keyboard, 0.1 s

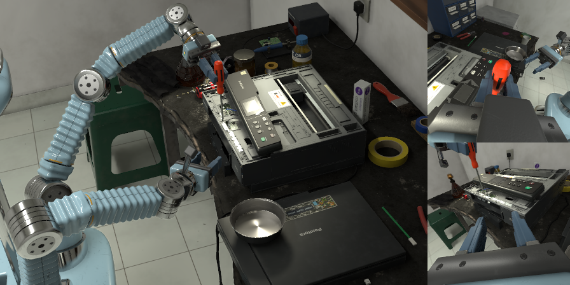R -97 1134 1377, 41 24 88, 91 0 -42, 48. L -60 1022 1605, 47 38 -79, -86 0 -51, 24. Camera 1298, -4 62 79, 100 7 0

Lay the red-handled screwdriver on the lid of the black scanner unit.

L> x24
